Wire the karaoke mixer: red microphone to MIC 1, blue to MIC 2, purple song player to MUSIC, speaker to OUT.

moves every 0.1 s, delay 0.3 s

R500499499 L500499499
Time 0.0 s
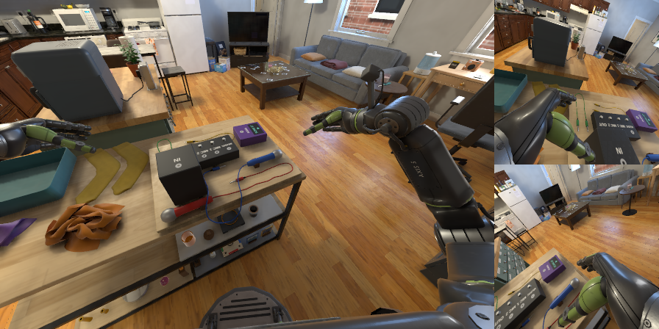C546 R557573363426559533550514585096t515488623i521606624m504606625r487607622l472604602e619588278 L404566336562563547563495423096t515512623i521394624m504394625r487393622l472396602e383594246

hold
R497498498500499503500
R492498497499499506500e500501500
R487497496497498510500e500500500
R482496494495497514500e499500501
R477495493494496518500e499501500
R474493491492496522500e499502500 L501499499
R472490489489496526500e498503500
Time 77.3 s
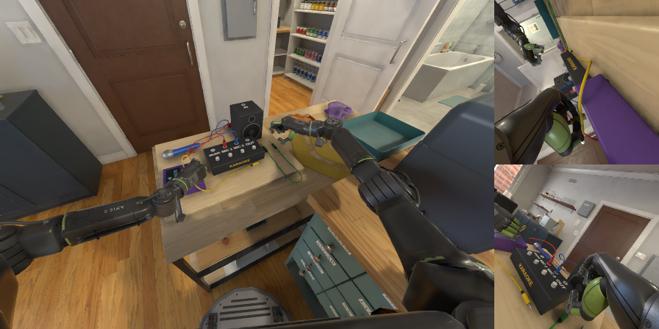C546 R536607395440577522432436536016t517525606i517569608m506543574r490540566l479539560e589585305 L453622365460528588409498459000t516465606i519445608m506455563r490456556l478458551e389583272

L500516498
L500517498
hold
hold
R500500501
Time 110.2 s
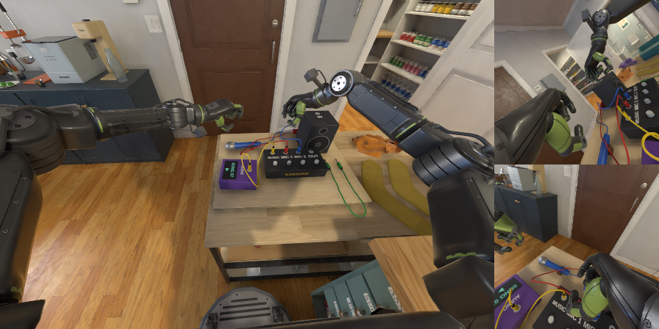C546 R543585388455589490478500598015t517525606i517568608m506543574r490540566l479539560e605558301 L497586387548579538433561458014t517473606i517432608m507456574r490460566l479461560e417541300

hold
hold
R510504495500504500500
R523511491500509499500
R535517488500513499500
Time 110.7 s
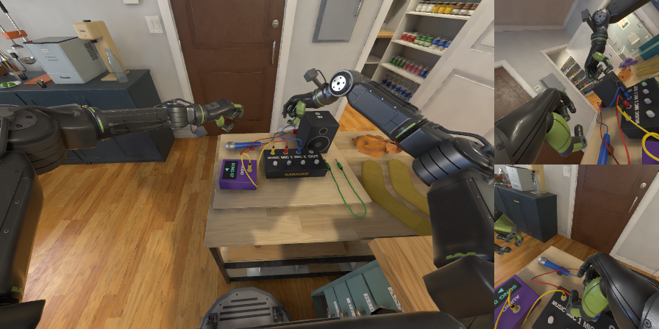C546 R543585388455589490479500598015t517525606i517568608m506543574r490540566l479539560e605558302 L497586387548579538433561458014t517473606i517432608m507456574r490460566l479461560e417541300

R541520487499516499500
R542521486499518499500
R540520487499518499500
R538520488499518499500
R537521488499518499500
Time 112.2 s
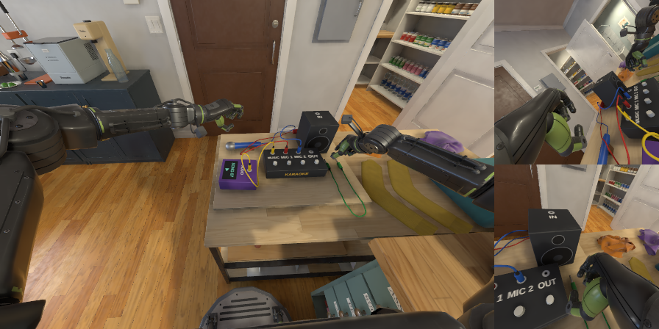C546 R596615375466591525564503577015t517525606i517568608m506543574r490540566l479539560e629563274 L497587388548579538433561458014t517473606i517432608m507456574r490460566l479461560e417541301

R517513496499518499500
R515513497499518499500
R512512498499518499500
R511511499499518498500
R510511499499518498500
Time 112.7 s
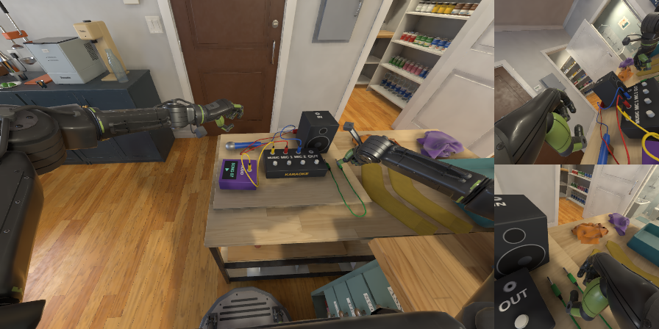C546 R608623373478592533586502551015t517525606i517568608m506543574r490540566l479539560e629566274 L497587388548579538433561458014t517473606i517432608m507456574r490460566l479461560e417541301

R508510499500518499500e489504516
R506509500500518499500e487504518
R505508501499517499500e486507517
R503510503499513499500e486510515
R502511504500508499500
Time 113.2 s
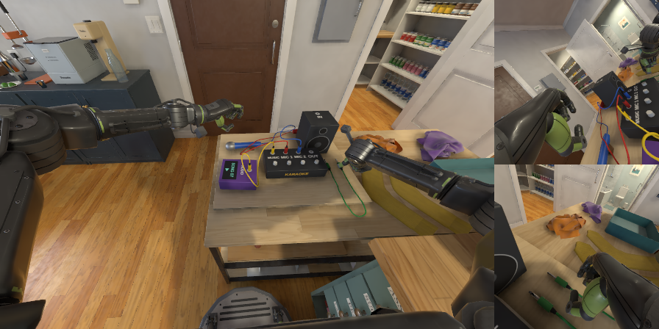C546 R614630373492592538598501520015t517525606i517568608m506543574r490540566l479539560e624570280 L497587388548579538433561458014t517473606i517432608m507456574r490460566l479461560e417541301

hold
R500501499500501500500
hold
R499498499
hold
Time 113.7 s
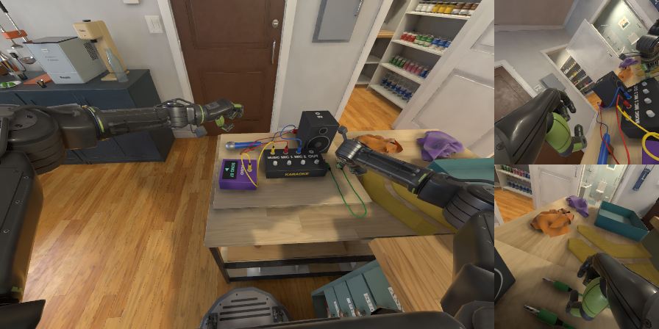C546 R616635374499593538600500503015t517525606i517568608m506543574r490540566l479539560e619573286 L497586387548579538433561458014t517473606i517432608m507456574r490460566l479461560e417541300

hold
R498498500
hold
hold
hold
R497506505
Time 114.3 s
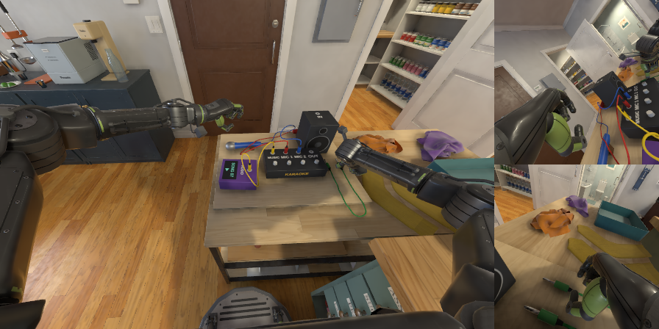C546 R616635375499593537600500503015t517525606i517568608m506543574r490540566l479539560e619573286 L497586388548579538433561458014t517473606i517432608m507456574r490460566l479461560e417541301

R495514511
R495514513 L499499499
R497509511
R499506506
R500504501
R499502499
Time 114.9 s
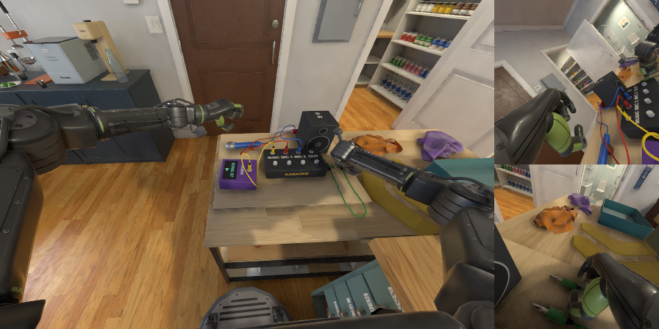C546 R615640379499593537600500503015t517525606i517568608m506543574r490540566l479539560e615576290 L497586388548579538433561458014t517473606i517432608m507456574r490460566l479461560e417541301

hold
hold
Rt500501500
Rt500505500i501495500
hold
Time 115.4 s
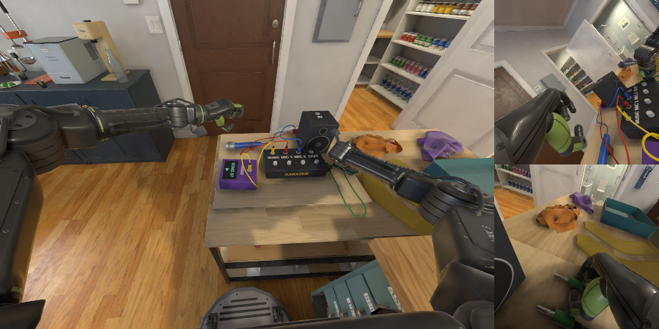C546 R615642381499593538600500503015t517525606i517568608m506543574r490540566l479539560e613577291 L497586388548579538433561458014t517473606i517432608m507456574r490460566l479461560e417541301

Ri501495500
Ri500495500
Rt500502500i500495500
Ri500495500
Rt500503500i501495500
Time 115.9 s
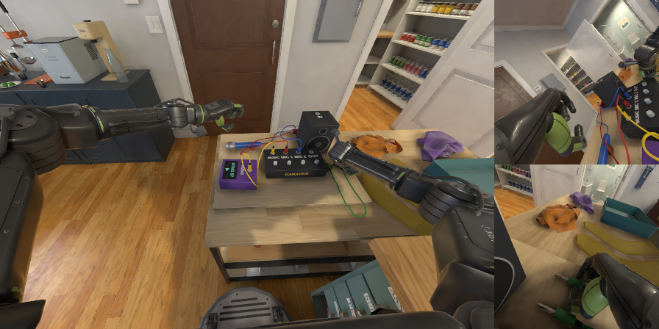C546 R615642381499593538600500503008t518530606i518563608m506543574r490540566l479539560e613577291 L497586388548579538433561458014t517473606i517432608m507456574r490460566l479461560e417541301

Rt500502500i500499500
Rt500507497i501494496m500500499r500500499l500501499
Rt501515492i503487491m500500497r500500497l501500497
Rt502517491i504484490
Rt501512494i502488493m500500497r500500497l501501497
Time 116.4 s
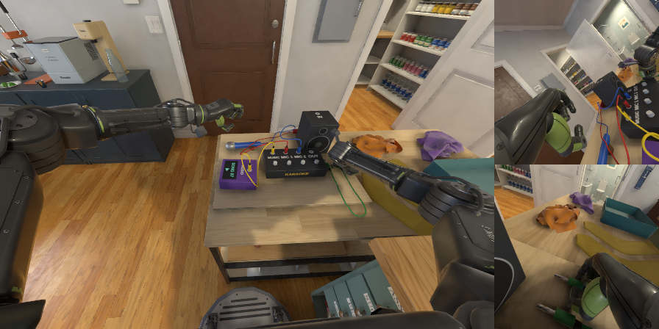C546 R615642381499593538600500503004t518532606i518558608m506543574r490540566l479539560e613577291 L497586388548579538433561458014t517473606i517432608m507456574r490460566l479461560e417541301

Rt501509497i502490496m500500497r500500497l501501497
Rt500508497i500491496m500500497
Rt501510495i496489494m500500497r500500497l500500498
Rt502512493i501486492m500500497r500500497l500500498
Rt502514492i503485491m500500497l500500498
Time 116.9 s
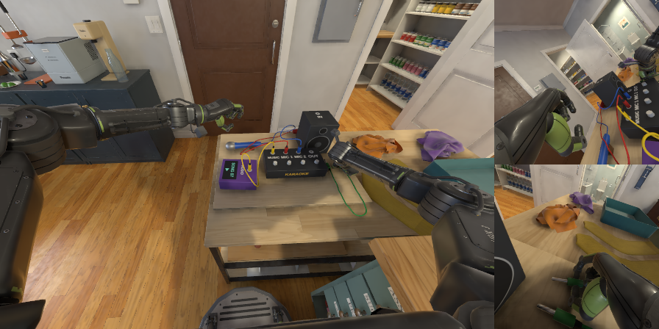C546 R615642381499593537600500503001t518534606i523557607m507543569r490540561l479540555e613577291 L497586387548579538433561458014t517473606i517432608m507456574r490460566l479461560e417541301

R499497499t502516491i504483490m500500497r500501498l500501498
R499494499t502518489i504482488
R499488500500500499500t502517490i504483489m500501498r499501498l500501499
R499481500500498497500t502513493i503487492m500501498l500501498
R498476499501496495500t501508496i502491495r500501498
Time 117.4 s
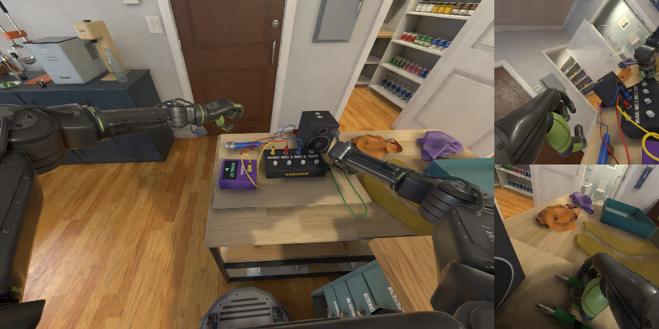C546 R614642381499593537600500503001t518534606i518557607m507543565r491540558l479540552e613577291 L497586388548579538433561458014t517473606i517432608m507456574r490460566l479461560e417541301

R497477499502493491500m500501499l500501499
R496480499503491487500r500502500
R495483499503490485500r499502500
R495483499503489485500
R495484499503489485500
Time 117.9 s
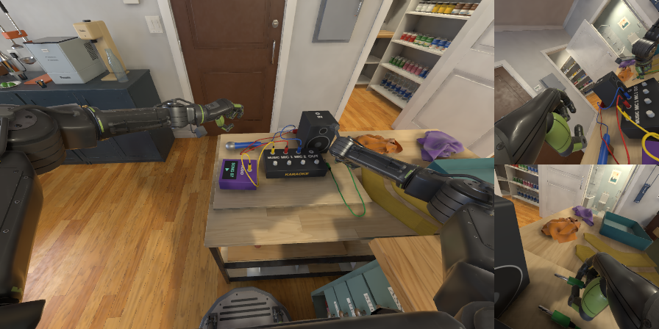C546 R614632381506592539599489510002t518534606i519558608m507545562r490542555l478542550e615574290 L497586387548579538433561458014t517473606i517432608m507456574r490460566l479461560e417541301

R495485499503489485500
R494486498503489485500e504495497
R494486498503489485500e504495497
R494487499503489485500e502497499
R493488499502489485500
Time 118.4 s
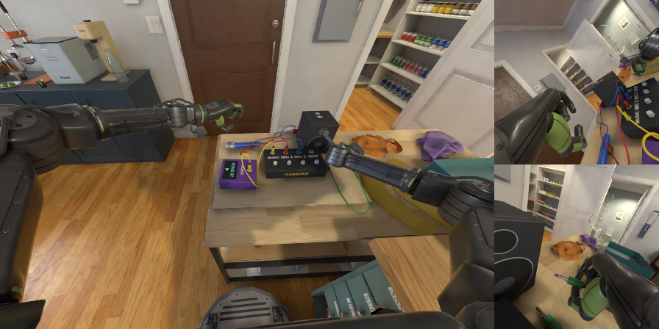C546 R612624381522586546588462528002t518534606i519558608m507545562r490543556l478542550e617573288 L497586387548579538433561458014t517473606i517432608m507456574r490460566l479461560e417541301

R493488499502489486500
R493489498502489486500
R493490498502489485500
R493491499502489485500
R492491499502489485500
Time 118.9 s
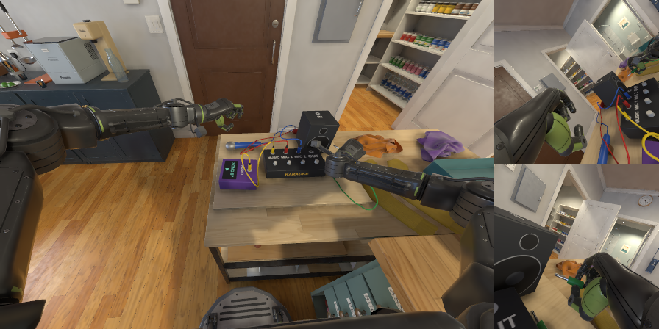C546 R610618381534576556566439543002t518534606i519558608m507545562r490543556l478542550e620571286 L497586388548579538433561458014t517473606i517432608m507456574r490460566l479461560e417541301

R492492499502488485500
R492492499502488486500
R492493499502489486500
R492493499502489486500e503496497
R491494499501488485500e503494498
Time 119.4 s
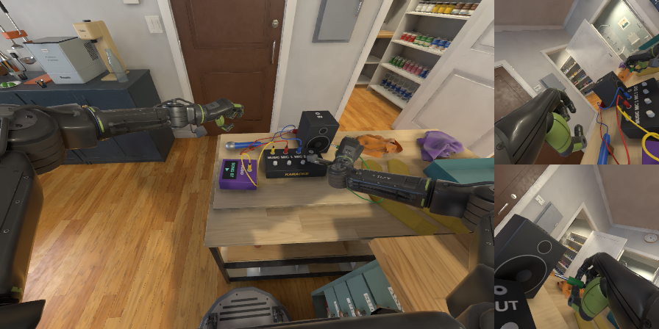C546 R607613382541564565539424551002t518534606i519558608m507545562r490543556l478542550e622570283 L497586388548579538433561458014t517473606i517432608m507456574r490460566l479461560e417541301

R491493500501488485500
R491494499501489486500
R491494499501489486500
R491495500501488485500
R491496500500488485500
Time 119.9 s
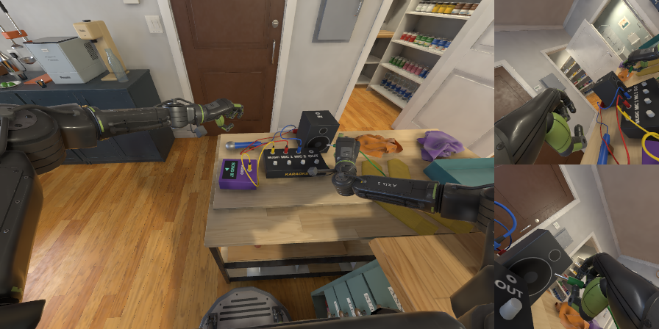C546 R602609382542550576502416554002t519534606i519558608m507545562r490543556l478542550e624568281 L497586388548579538433561458014t517473606i517432608m507456574r490460566l479461560e417541301

R491496500500488486500
R491497500500488486500
R491497501500489485500
R491497501500489485500
R491497501500488485500e501493500
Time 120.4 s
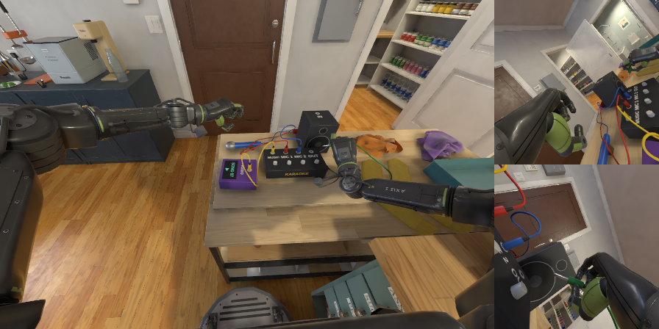C546 R597607383536539585468420551002t519534606i519558608m507545562r490543556l478542550e626566278 L497586388548579538433561458014t517473606i517432608m507456574r490460566l479461560e417541301

R491498501500488486500
R491497501499489486500
R491498501499489485500
R491498502499489485500
R491499502498489485500
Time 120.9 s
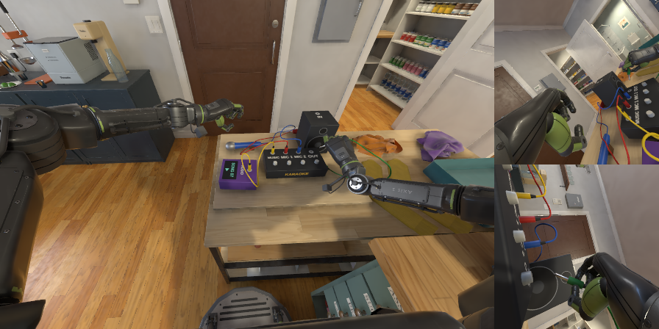C546 R592607385527531591438433541002t519534606i519558608m507545562r490543556l478542550e627564277 L497586388548579538433561458014t517473606i517432608m507456574r490460566l479461560e417541301

R491499503498489485500
R492499503498489485500
R492500503498489486500
R492499504498489486500
R492500505497489485500
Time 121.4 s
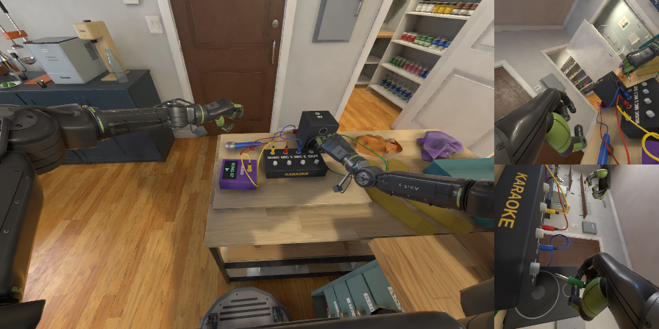C546 R588607387516527595414456527002t519534606i519558608m507545562r490543556l478542550e628561277 L497586388548579538433561458014t517473606i517432608m507456574r490460566l479461560e417541301

R492500505497489485500i502489494
R493500505497489485500t501507497
R494500506497490484500i501490494e491489514
R495502508497491486500e488490516
R495505512498494491500t501508496e485496520
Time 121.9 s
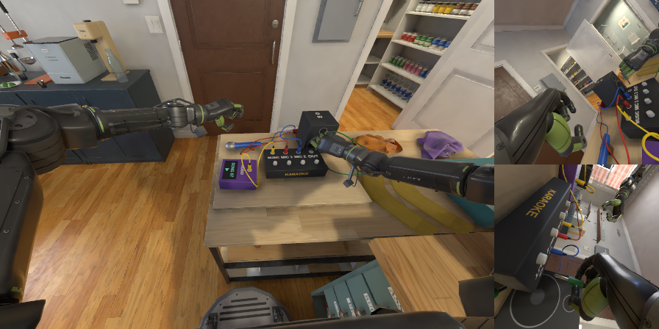C546 R583608390504529596402483510002t519534606i520558608m507545562r490543556l478542550e626556281 L497586388548579538433561458014t517473606i517432608m507456574r490460566l479461560e417541301

R494505515
R496504509
R498500502
hold
hold
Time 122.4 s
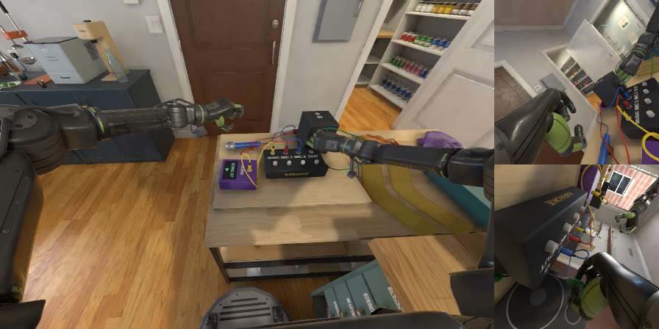C546 R581611396499532595400500499003t519534606i519558608m507545562r490543556l478542550e620553289 L497587388548579538433561458014t517473606i517432608m507456574r490460566l479461560e417541300

hold
hold
R499499499
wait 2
R499499498
R498501497498500501500
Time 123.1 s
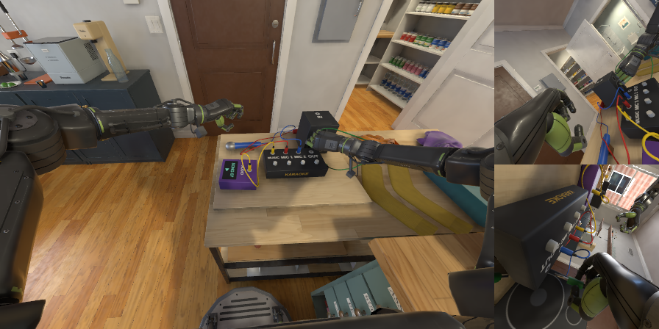C546 R581611396499532595400500499003t519534606i519558608m507545562r490543556l478542550e619553289 L497586387548579538433561458014t517473606i517432608m507456574r490460566l479461560e417541300

R498503496496500502500
R498503497
R499504498
R499505499
R499504499
R499503499
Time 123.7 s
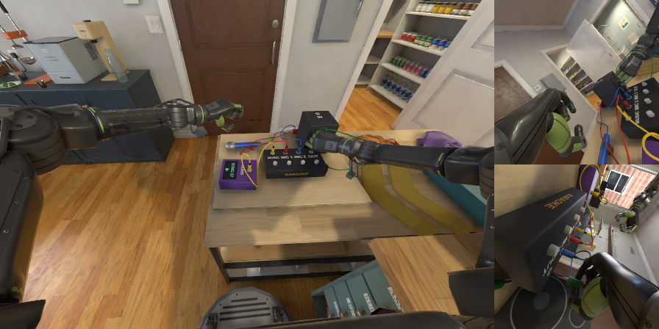C546 R581613395498535593400498499003t519534606i519558608m507545562r490543556l478542550e619553290 L497587387548579538433561458014t517473606i517432608m507456574r490460566l479461560e417541300

R499502499
R499502499
R499502499
R499501498
hold
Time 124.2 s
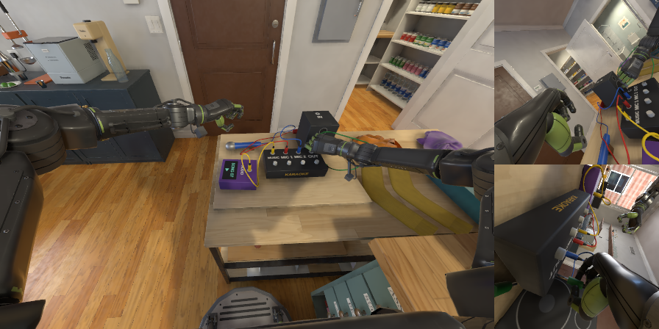C546 R581616395498535593400498499003t519534606i519558608m507545562r490543556l478542550e618555290 L497587387548579538433561458014t517473606i517432608m507456574r490460566l479461560e417541300

hold
hold
hold
hold
hold
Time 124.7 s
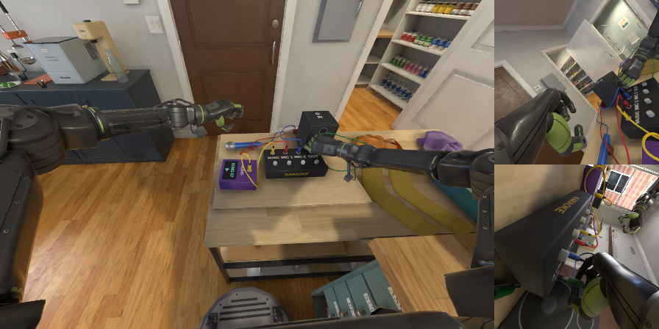C546 R580617395498535593400498499003t519534606i519558608m507545562r490543556l478542550e618555291 L497586387548579538433561458014t517473606i517432608m507456574r490460566l479461560e417541300

hold
hold
hold
hold
hold
